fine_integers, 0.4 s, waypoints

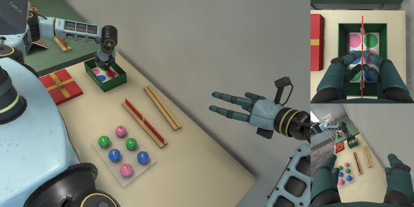R 520 -197 355, 14 88 -46, 91 -29 -30, 112, tips 19 -66 131, 19 66 131, -19 66 131, -19 -66 131. L 458 457 91, 0 41 -91, 100 0 -1, 0, tips 19 7 130, 19 -7 130, -19 -7 130, -19 7 130. Base. Camera 103 -323 743, 46 48 -75, 77 -63 7
52018,-19662,35509,-18505,-11058,-8409,11170,1858,-6587,13115,1857,6569,13122,-1857,6569,13122,-1857,-6571,13121,45765,45673,9107,-19866,-19850,-4213,0,1856,664,13011,1857,-676,13036,-1857,-664,13017,-1857,678,13044,0,0,0

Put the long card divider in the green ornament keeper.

52004,-19667,35517,-18504,-11055,-8405,11170,1858,-6583,13116,1857,6567,13123,-1857,6567,13123,-1857,-6567,13123,45711,45876,7932,-20058,-20196,-3779,0,1856,-618,12378,1857,1389,11918,-1857,1325,11902,-1857,-1389,11921,-22,-9,-2
